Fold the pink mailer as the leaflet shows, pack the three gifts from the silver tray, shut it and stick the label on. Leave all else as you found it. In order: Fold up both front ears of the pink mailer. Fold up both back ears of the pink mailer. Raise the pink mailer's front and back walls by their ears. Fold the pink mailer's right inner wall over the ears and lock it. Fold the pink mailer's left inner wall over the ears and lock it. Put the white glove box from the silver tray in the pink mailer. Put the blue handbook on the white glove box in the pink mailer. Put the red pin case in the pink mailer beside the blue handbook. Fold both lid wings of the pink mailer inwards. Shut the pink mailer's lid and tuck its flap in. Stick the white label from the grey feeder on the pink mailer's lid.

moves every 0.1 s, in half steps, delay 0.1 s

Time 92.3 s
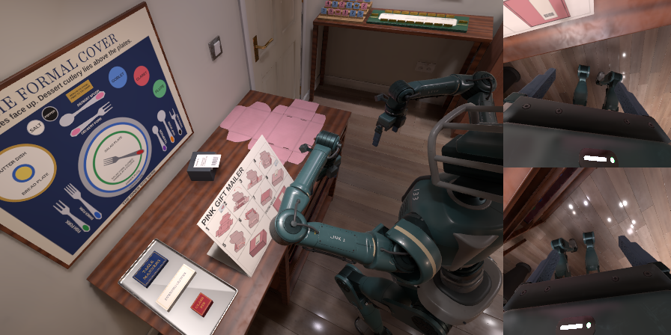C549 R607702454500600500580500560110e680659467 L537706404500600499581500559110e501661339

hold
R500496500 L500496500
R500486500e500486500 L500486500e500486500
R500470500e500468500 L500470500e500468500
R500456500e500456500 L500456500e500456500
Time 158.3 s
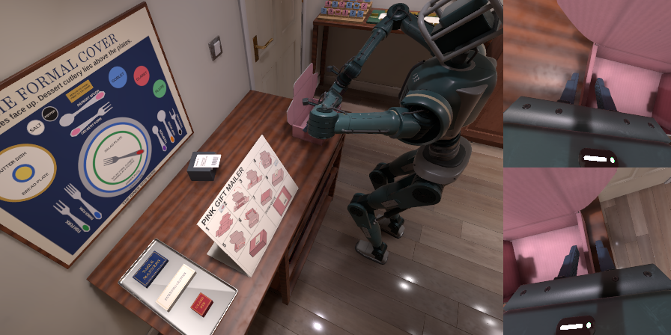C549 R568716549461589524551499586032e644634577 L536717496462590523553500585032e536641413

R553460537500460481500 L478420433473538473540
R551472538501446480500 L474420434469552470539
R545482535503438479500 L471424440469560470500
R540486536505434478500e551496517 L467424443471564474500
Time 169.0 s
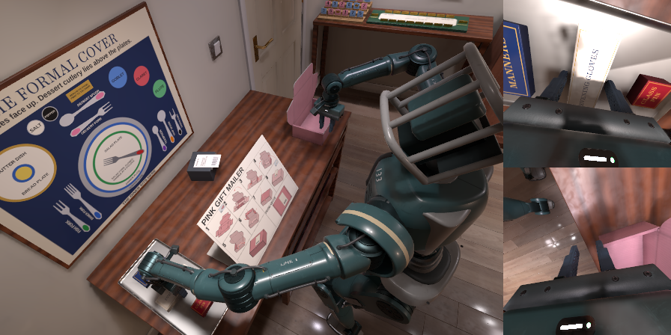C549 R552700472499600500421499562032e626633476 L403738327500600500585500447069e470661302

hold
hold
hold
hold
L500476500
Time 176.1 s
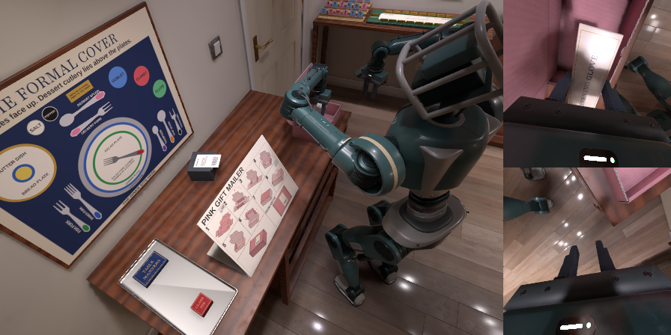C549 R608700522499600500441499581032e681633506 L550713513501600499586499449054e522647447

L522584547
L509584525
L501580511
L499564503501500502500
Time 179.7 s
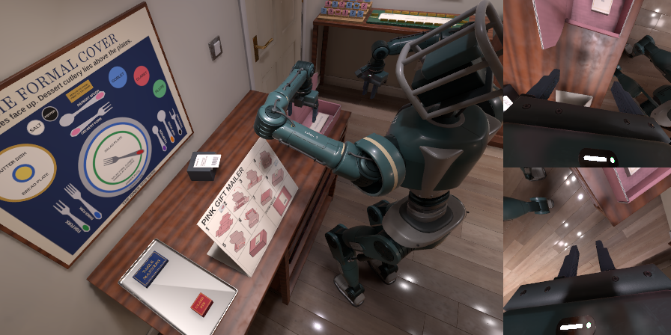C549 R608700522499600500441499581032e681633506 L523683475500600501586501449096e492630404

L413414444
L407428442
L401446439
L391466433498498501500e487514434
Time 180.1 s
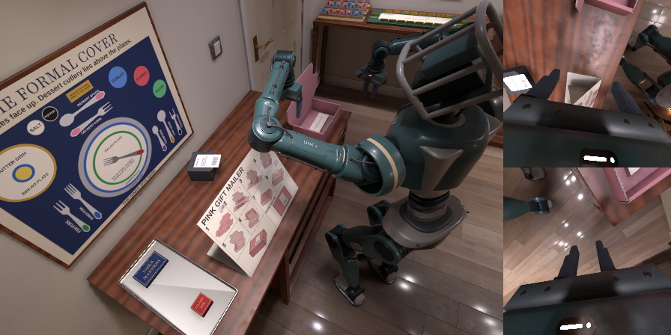C549 R608700522499600500441499581032e681633506 L505667463500600501586500449096e489629390

L384482430498496501500e488518435
L384494430e490524441
L381498429500496500500e492524449
L381500429e496522456
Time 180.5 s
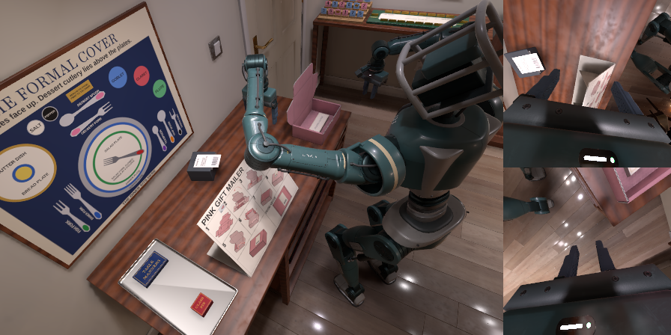C549 R608700522499600500441499581032e681633506 L481663449500600500587500451096e486634377

L379498429498498501500e499514466
L382496431498498501500
L385496432498496501500
L399498440
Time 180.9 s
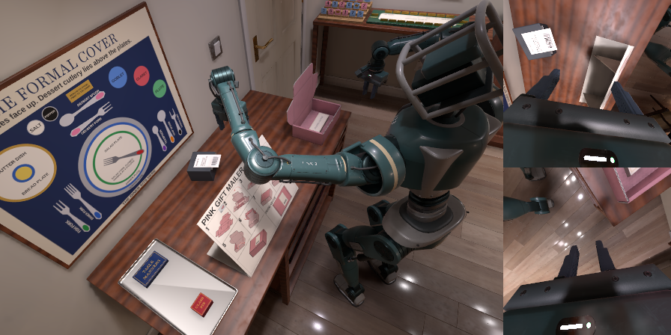C549 R608700522499600500441499581032e681633506 L456662434501600500588499452096e486636372

L418500453
L453500474
L483500494
L497498502
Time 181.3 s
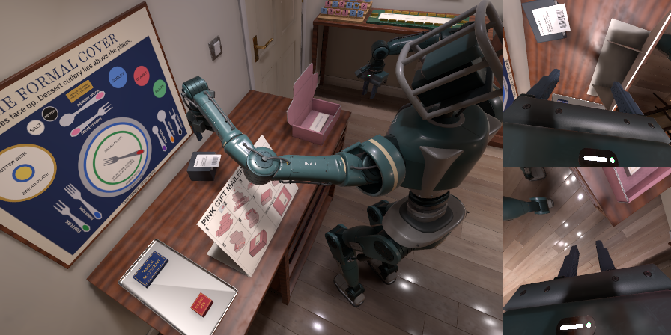C549 R608700522499600500441499581032e681633506 L442662426501600500588499453096e486636373

hold
hold
L501500502 B498502500
B496506499
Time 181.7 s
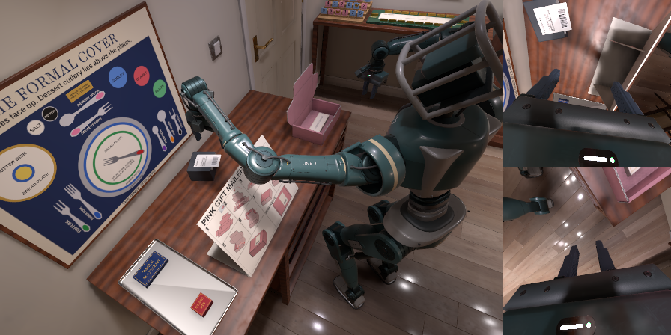C549 R608700522499600500441499581032e681633506 L442662426500600500588500453096e486636373

B493510499
B491513499
B488517498
B486521497
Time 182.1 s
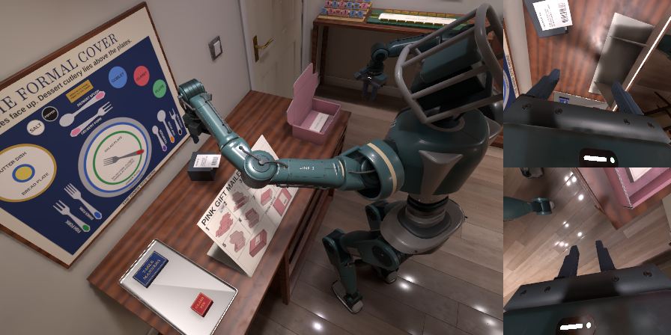C549 R606700516499600500442499581032e678633500 L439662421500600500588500453096e483636368

B483524497
B481527497
B479530496
B477533496
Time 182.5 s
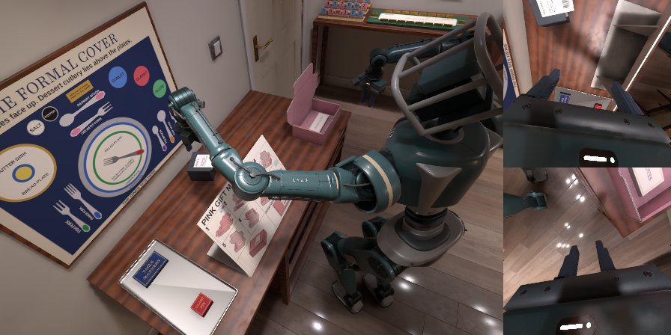C549 R601700504499600500442499582032e673633487 L433662410500600500588500452096e476636357

B476535496
B475537496
B474538495
B473539495
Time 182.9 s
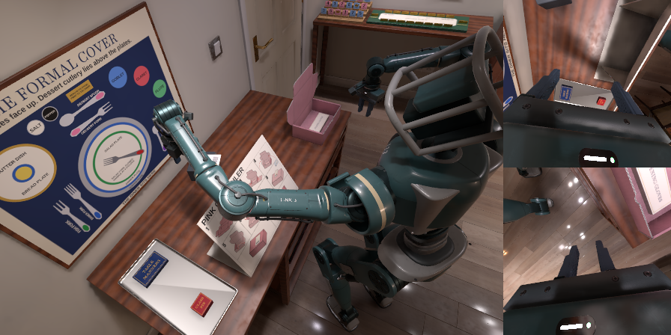C549 R593700488499600500443499582032e666633470 L425662396500600500587500451096e467636342

B472540495
B472539496
B472539495
B473540495
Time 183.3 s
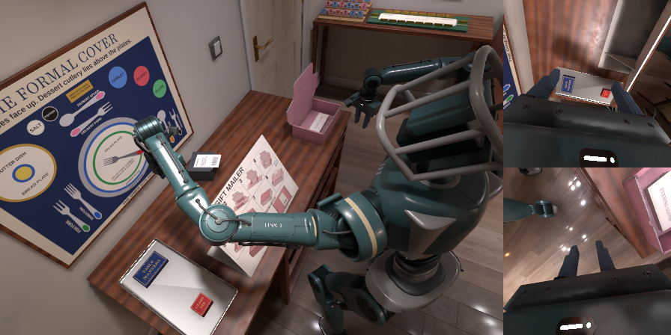C549 R586700470499600500445499583032e658633451 L415662381500600500586500450096e458636326

B474539495
B474537496
B475535496
B477533496
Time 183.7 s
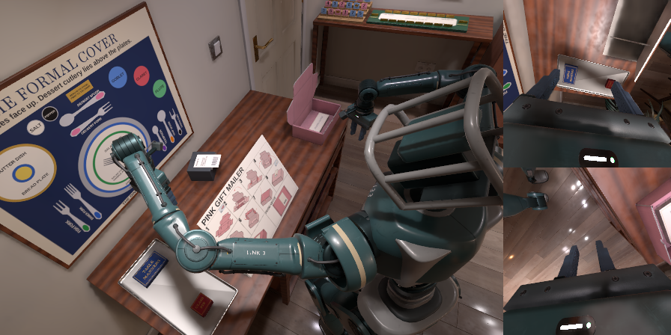C549 R578700453499600500446499584032e650633433 L406662366500600500586500449096e448636311

B479531496
B480528497
B482525497
B485522497
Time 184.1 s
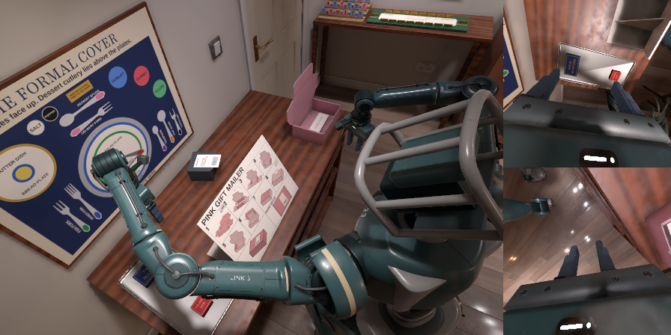C549 R572700440499600500446499584032e643633420 L399662355500600500585500448096e440636299

B487519497
B490515498
B492511499
B495506500
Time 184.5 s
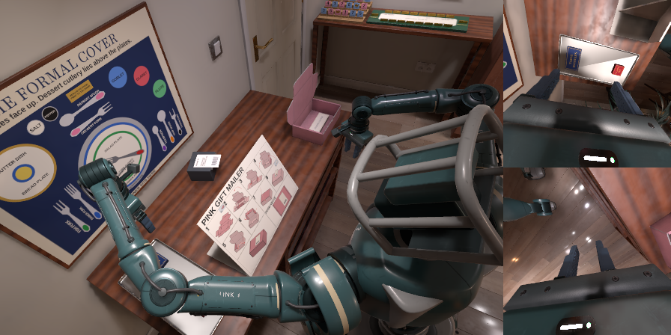C549 R568700433499600500447499585032e640633412 L395662349500600500585500447096e436636293

hold
hold
hold
hold
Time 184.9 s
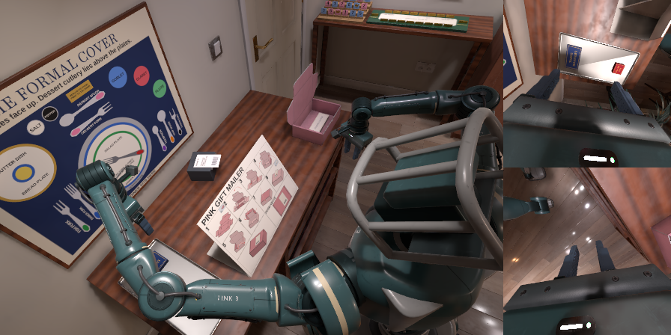C549 R568700433499600500447499585032e640633412 L395662349500600500585500447096e436636293

hold
L482528495
L464558493
L445588489
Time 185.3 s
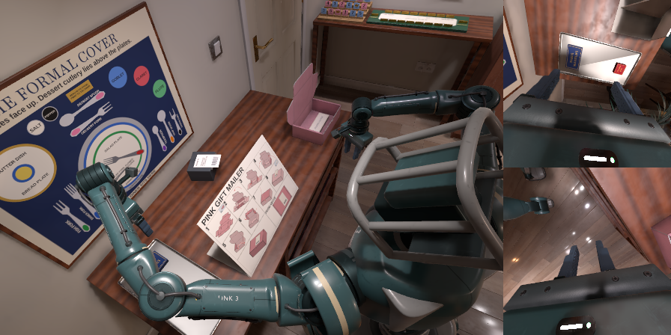C549 R568700433499600500447499585032e640633412 L392667348500600500585500447096e435638292

L439598488
L441606487
L446608488
L460616491e497532507
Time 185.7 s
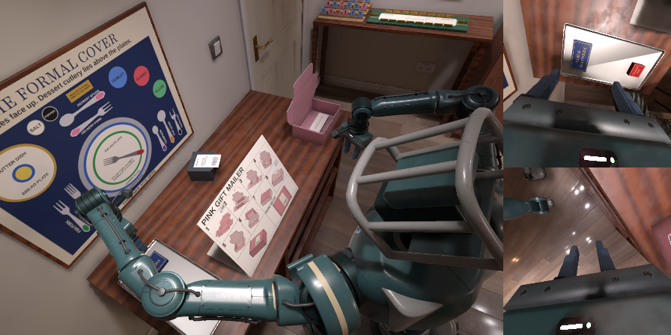C549 R568700433499600500447499585032e640633412 L380689345500600500585499447096e434645295

L474622493e496532505
L484624494e496536505
L489622495e498536508
L491606497e499536513
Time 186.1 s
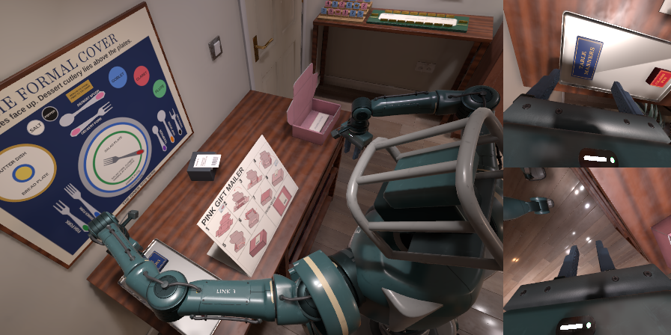C549 R568700433499600500447499585032e640633412 L376715344500600500585499447096e433652297

L492584496e500532514
L497548499
L500516500
hold
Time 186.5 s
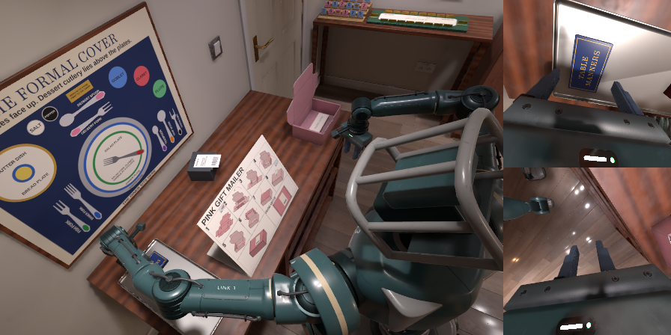C549 R568700433499600500447499585032e639633412 L375727344500600500585500447096e433657299

hold
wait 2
L501500502
hold
L501500502
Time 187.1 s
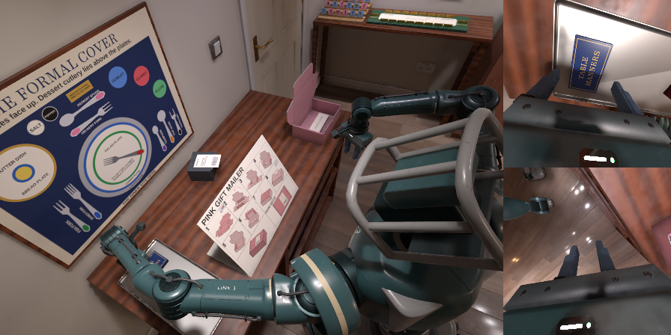C549 R568700433499600500447499585032e639633412 L375727344500600500585500447096e433657299

hold
hold
hold
L503524505500500500489
L506550508
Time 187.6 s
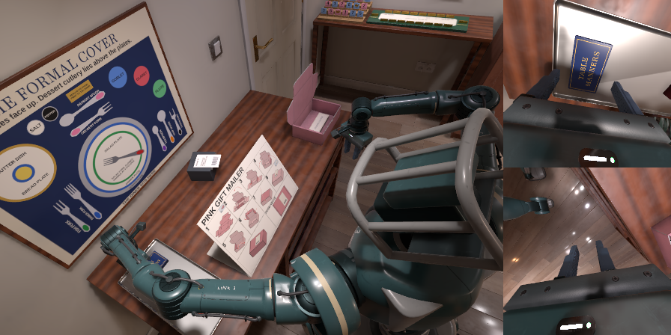C549 R568700433499600500447499585032e639633412 L375728344500600500585500447093e433657299

L504558507
L502548503
L501526502
L500510500
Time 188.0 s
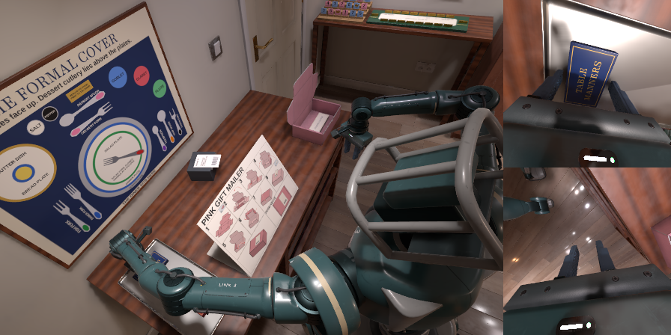C549 R568700433499600500447499585032e639633412 L376738345500600500585500447085e434662302

hold
L500500500500500500483
L500500500
hold
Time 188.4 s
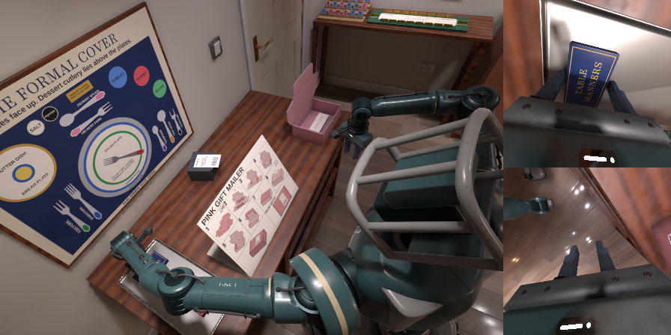C549 R568700433499600500447499585032e639633412 L376738345500600500585500447071e434662302

hold
hold
hold
L500476500
L500448500
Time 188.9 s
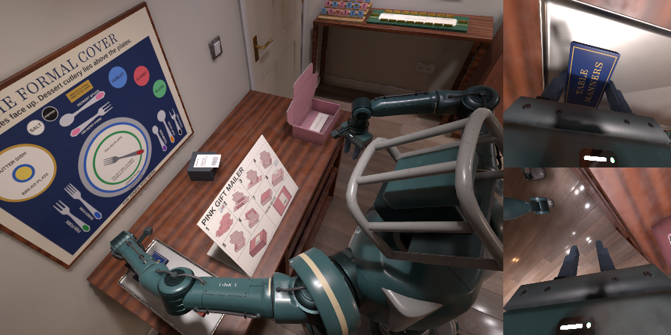C549 R568700433499600500447499585032e639633412 L376737345500600500585500447070e434661302

L501414502
L504392502e501456476
L505378504e503452479
L508372504e501454490
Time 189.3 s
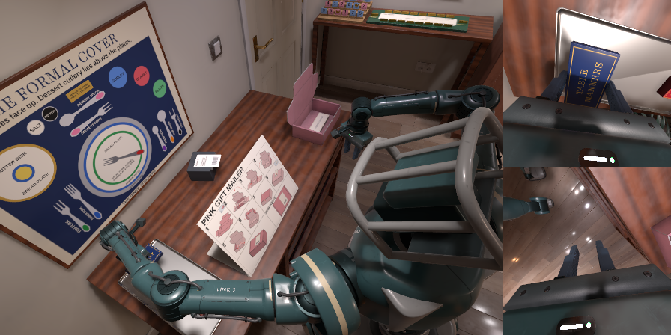C549 R568700433499600500447499585032e639633412 L376716346500600500585500447070e433653297

L511370505e504458495
L513372508e507460500
L527378511e506462498
L544384512e506462491
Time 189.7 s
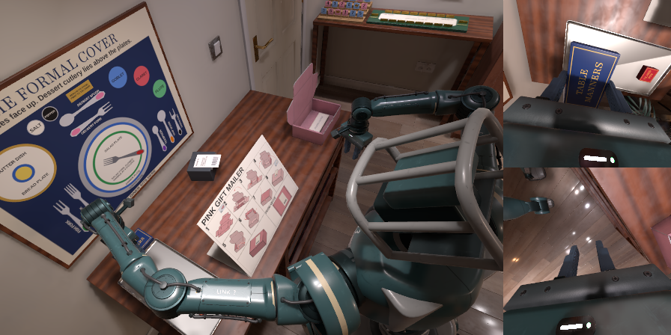C549 R568700433499600500447499585032e639633412 L380689347500600500585500447070e434644296

L562388514e506466484
L572392517e509468484
L566408516
L552428513
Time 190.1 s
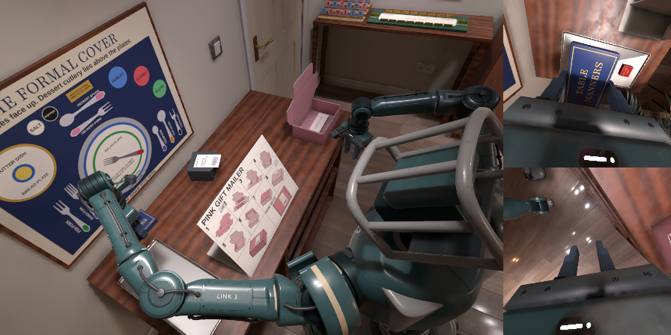C549 R568700433499600500447499585032e639633412 L393667350499600500585501447070e435637293

L529460507
hold
L500500500
hold
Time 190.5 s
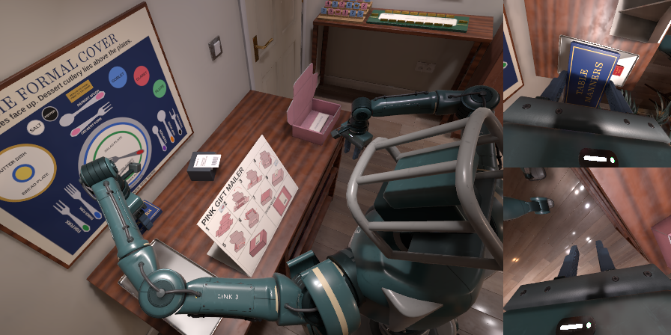C549 R568700433499600500447499585032e639633412 L396662351500600500585500447070e436636294

hold
B502498500
B504494500
L501500502 B508490500
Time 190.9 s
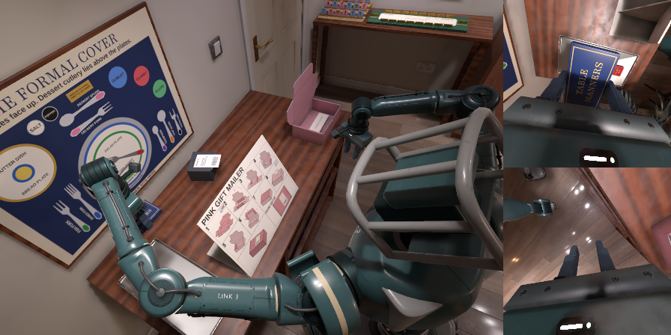C549 R568700434499600500447499585032e640633413 L397662352500600500585500447070e436636295

B511486499
B514483499
B517479499
B520476500
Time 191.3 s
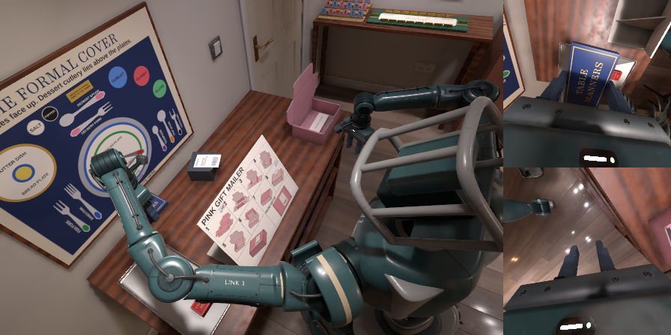C549 R573700442499600500447499585032e644633421 L401662360500600500585500447070e440636303

B522473499
B524470499
B526467499
B528465499
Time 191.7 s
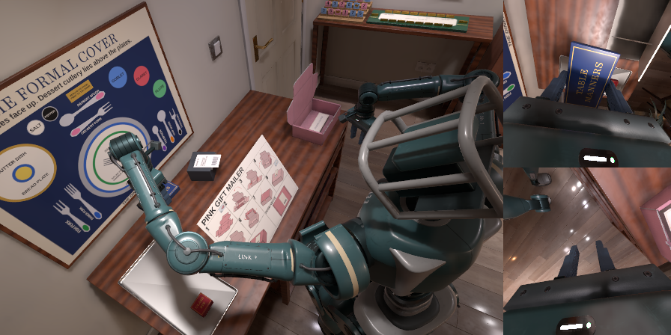C549 R580700456499600500447499585032e652633435 L409662375500600500585500447070e448636317

B529463499
B530462499
B532461499
B532460499
